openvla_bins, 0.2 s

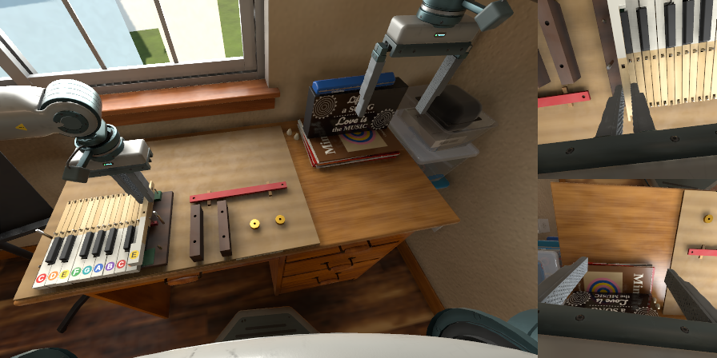R 269 -155 490, 0 61 79, -100 6 -5, 128. L -312 45 564, 0 61 79, -98 14 -11, 12. Base. Camera 576, 0 -61 -79

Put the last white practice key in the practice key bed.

128 128 128 128 128 128 255 129 128 129 128 128 128 17 128 128 128
